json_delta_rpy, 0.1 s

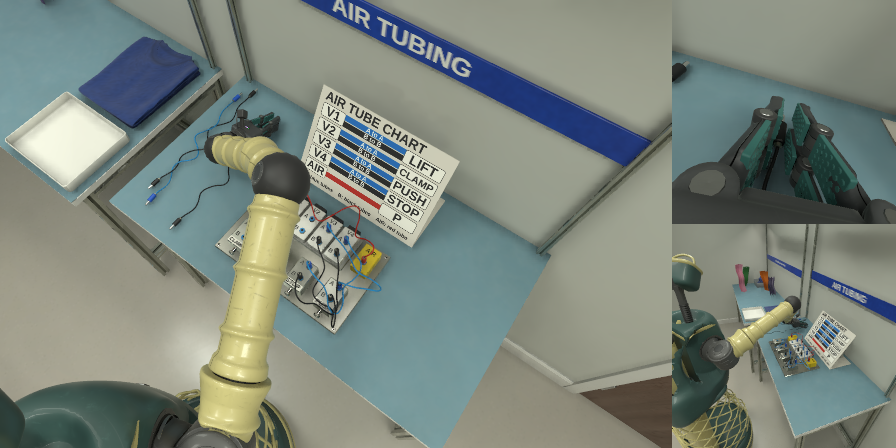R 1016 -243 30, 72 -56 -40, -62 -79 0, 13. Base. Camera 90 -446 1191, 43 0 -90, -1 -100 0

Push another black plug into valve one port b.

{"arm": {"grip": 0.00}}
